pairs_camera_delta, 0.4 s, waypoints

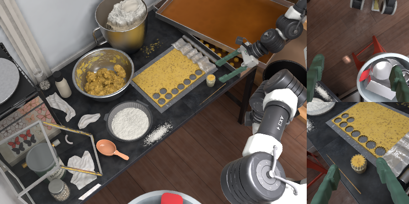R 291 -133 1663, -71 43 57, -8 -84 54, 70. L 327 122 1256, 8 53 84, -10 85 -53, 124. Camera 2186, -8 -53 -84

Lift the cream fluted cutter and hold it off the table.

R: position x=-31 y=+33 z=+43 | L: position x=+0 y=+0 z=+0
